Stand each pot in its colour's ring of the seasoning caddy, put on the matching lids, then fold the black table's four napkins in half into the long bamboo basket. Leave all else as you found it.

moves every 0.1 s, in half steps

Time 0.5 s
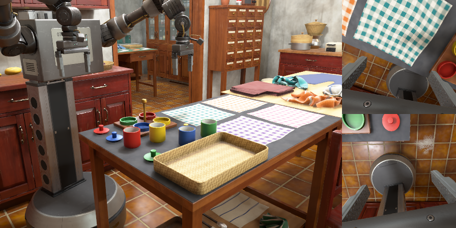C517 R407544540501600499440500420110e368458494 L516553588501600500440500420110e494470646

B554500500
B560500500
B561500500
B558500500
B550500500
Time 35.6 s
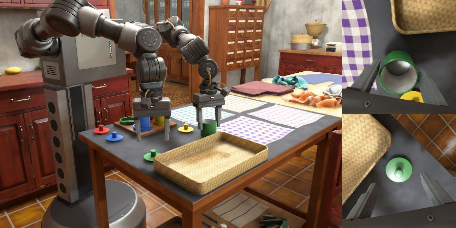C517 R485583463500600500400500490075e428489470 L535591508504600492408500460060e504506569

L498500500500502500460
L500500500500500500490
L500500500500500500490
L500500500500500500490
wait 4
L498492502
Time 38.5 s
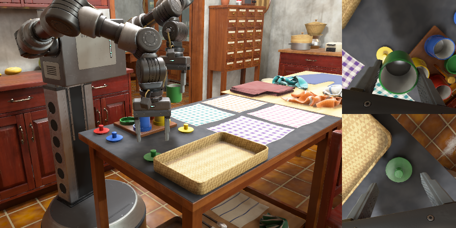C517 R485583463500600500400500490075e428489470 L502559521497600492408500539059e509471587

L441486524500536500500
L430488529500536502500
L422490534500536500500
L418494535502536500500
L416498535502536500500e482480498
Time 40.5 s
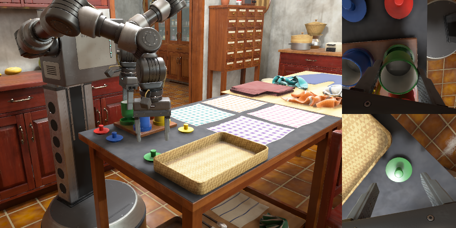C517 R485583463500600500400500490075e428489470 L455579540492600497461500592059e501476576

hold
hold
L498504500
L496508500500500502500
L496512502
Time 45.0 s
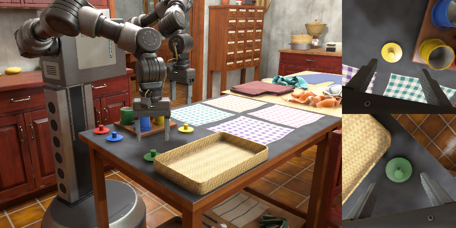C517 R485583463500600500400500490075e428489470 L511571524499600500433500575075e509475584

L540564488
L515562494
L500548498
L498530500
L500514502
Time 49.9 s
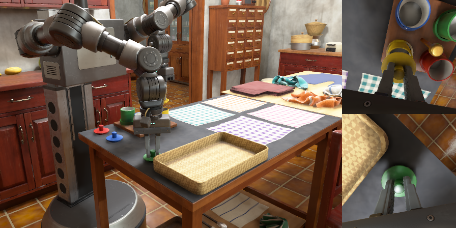C517 R485597462500600500400500491017e429498469 L490571537500600500431500573018e513474589

hold
hold
hold
L500504500
L500510500
L500514502
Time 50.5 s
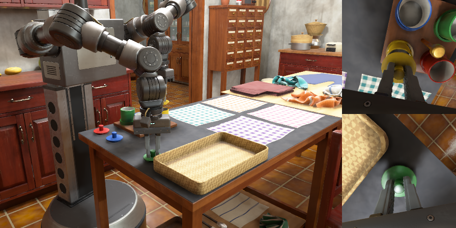C517 R485597462500600500400500491017e429498469 L490572537500600500431500573018e513475588

L500516500
L500516500
L498516500
L498514502
L500514500
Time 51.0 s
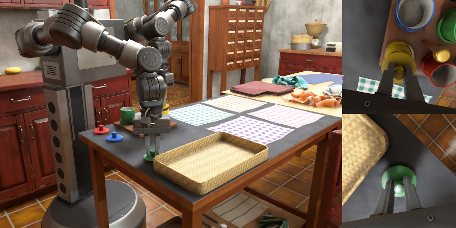C517 R485597462500600500400500491017e429498469 L489576537500600500432500573018e514478587

L500514500
L500516500
L500514500
L500512500
hold
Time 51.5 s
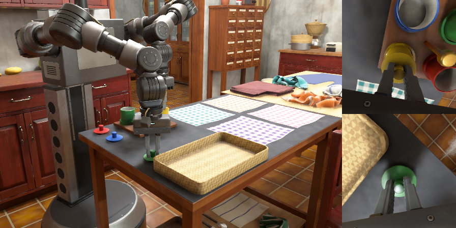C517 R485597462500600500400500491017e429498469 L490579537500600500431500573018e514481586

hold
L500504500
L500506500
L500508500
L500510500
L500512500
L500514500
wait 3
L500510502
L500506502
L500502500
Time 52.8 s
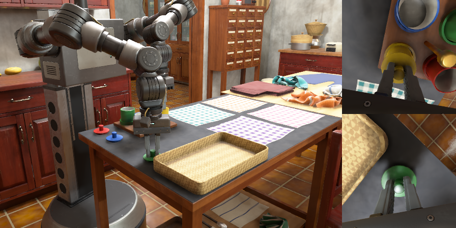C517 R485597462500600500400500491017e429498469 L490580537500600500431501573018e514481586

L500498500
L500494500
L500492500
hold
hold
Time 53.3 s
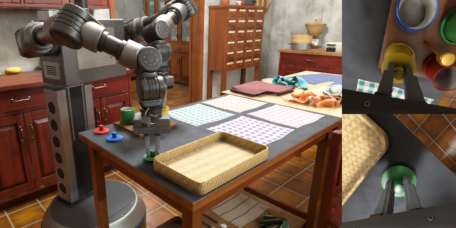C517 R485597462500600500400500491017e429498469 L490579537500600500432500573018e514481587

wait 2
L500504500
L500506500
L500506500
hold
L500502502
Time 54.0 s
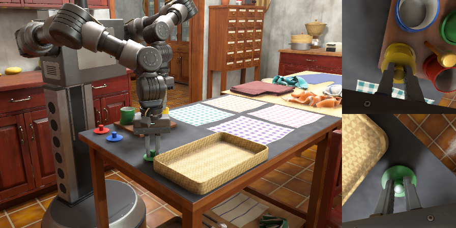C517 R485597462500600500400500491017e429498469 L490580537500600500431500573018e514481586

hold
hold
L500500500500500502533
hold
hold
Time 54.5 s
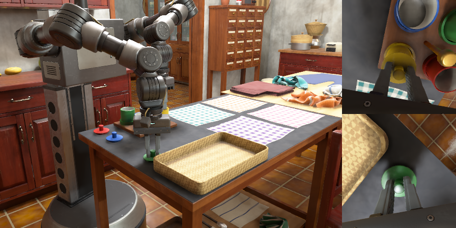C517 R485597462500600500400500491017e429498469 L490580537500600500432500573033e515482587

hold
hold
hold
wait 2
R500492500 L500494500
R500482500 L500486500
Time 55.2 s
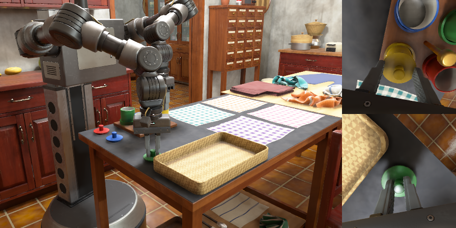C517 R485596462500600500400500491017e429498469 L490579537499600500432500573051e515481587

R500462500 L500472500
R498446502 L500458502502500498500
R495428508 L505440507e488452517
R488420515 L513430513e493444529
R474428535500494502500 L525442527
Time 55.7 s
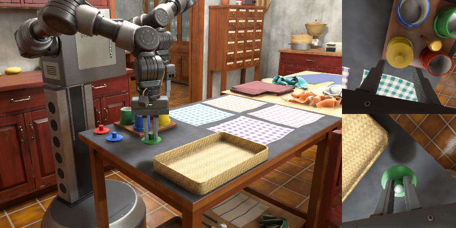C517 R484582463501600500400501491017e426488469 L491568538500600500432500573051e513472590

R460442554500490502500 L538462536
R453456565500488502500e460448494 L542480539
R450460569500488500500 L540486537
R450464571502488500500 L545486545
R452466573502490500500 L556482556
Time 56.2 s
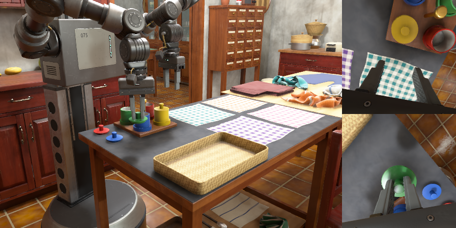C517 R471569480501600500402501481017e417475467 L502561549500600500432500573051e518468603

R459472578502488502500 L565484565500502500500
R467478585500486502500 L565488567e526488575
R472486588500484502500 L561492565500502500500e520490571
R476492590500482500500 L554492558
R478496592502482500500 L543496549
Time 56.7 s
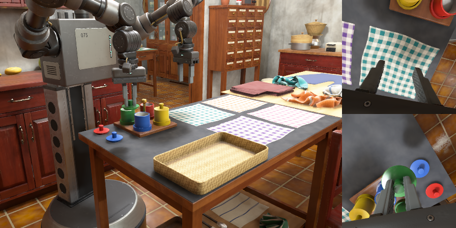C517 R464565499500600499405500469017e416469470 L516558564500600500433500574051e525466621

R480496592502482500500 L536496538500502498500
R482496591502482500500 L531500534
R482498593502482500500e538484542 L529498533500502500500
R482498593500484502500 L529498533
R482496593500484502500 L530498535
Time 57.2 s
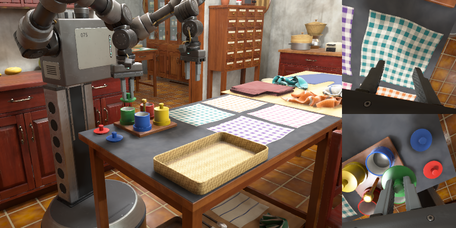C517 R458565525500600499411500454017e425466480 L525557574500600500434500575051e527467632

R482498591500482500500 L534500538500502500500
R483504583502482500500 L538498542
R488518559502488500500 L538498542e502500540
R492532533 L534498542
R496532514 L523498529
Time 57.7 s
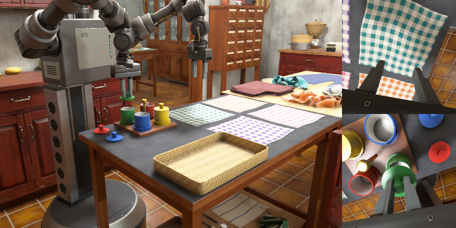C517 R455568540500600500416500445017e434467490 L533557584500600500434500575051e528468642

R498524504 L511500513
R500512500 L504500502
hold
hold
hold
R500506498
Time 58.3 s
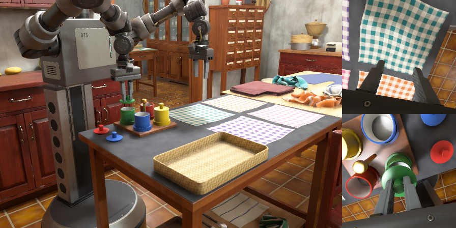C517 R455571540500600500416500445017e436470491 L534557586500600500434500575051e529468644

R498512498
R498516500
R498518500
R500520502
R500520502
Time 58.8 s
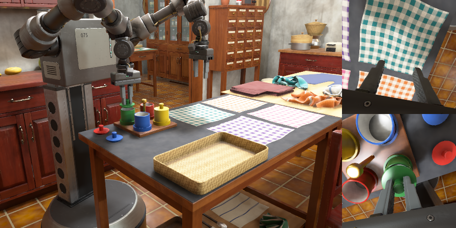C517 R455575540500600500416500446017e438473491 L534557586500600500434500575051e529468644

R500518500
R498518498
R498518500e508508505
R500514500
R500508500
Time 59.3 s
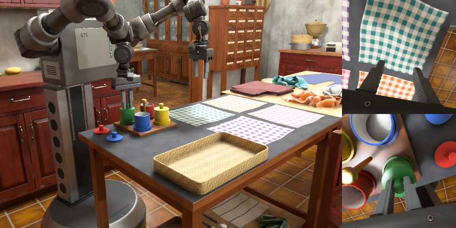C517 R455580540500600500416500445017e440476491 L534557586500600500434500575051e529468644

hold
hold
R500504500500500500524
hold
hold
hold
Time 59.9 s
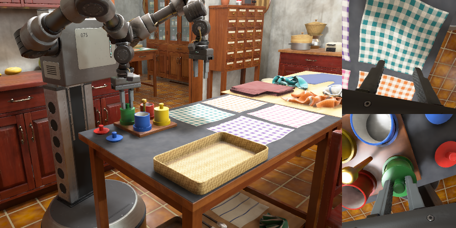C517 R455580540500600500416500445023e440476491 L534557586500600500434500575051e529468644

L500500500
hold
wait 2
R500496498
R500486498
R500466500
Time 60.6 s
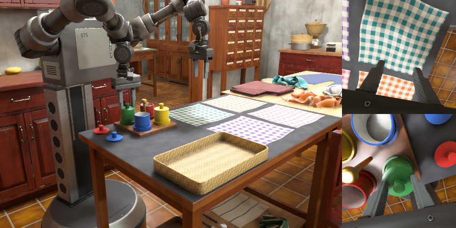C517 R455579540500600500416500445041e440475491 L534557586500600500434500575051e529468644

R498452496
R495452475500502500500
R488460446500506500500
R484478424500510500500
R481492413500512500500
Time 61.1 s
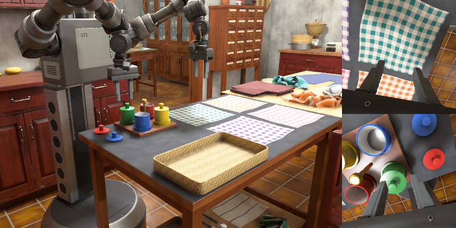C517 R453569531500600500414500449041e429468483 L534557586500600500434500575051e529468644

R480500411500512500500e435502437
R480500411500512500500e432504440
R479504413500512500500e434508444
R481512415500514500500
R485536432
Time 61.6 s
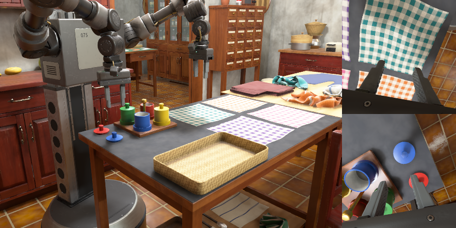C517 R448570509501600500409501458041e413470468 L534557586500600500434500575051e529468644

R489558451500506502500
R495566475
R499558492498500500500
R502542502
R500526502
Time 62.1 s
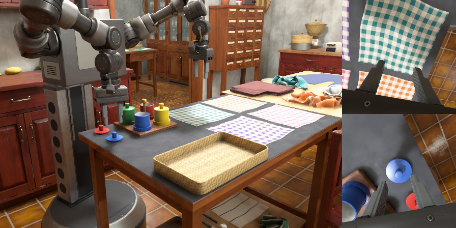C517 R447583503500600500408500460041e414482462 L534557586500600500434500575051e529468644

hold
R500504500
hold
hold
hold
R498506500
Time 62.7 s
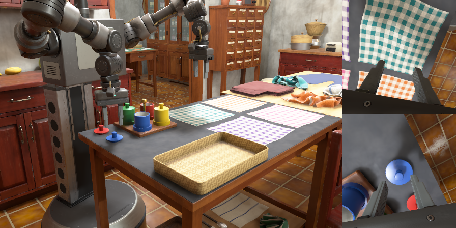C517 R447585503500600500408500460041e415483462 L534557586500600500434500575051e529468644

R498514500500502500500
R498526502
R500534502
R500540502e514528500
R500540500e512526499
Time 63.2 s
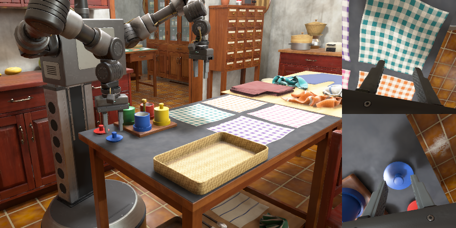C517 R447592503500600500408500461041e417488462 L534557586500600500434500575051e529468644

R500532500
R500520500
R500508500
hold
hold
R498500500500500500460
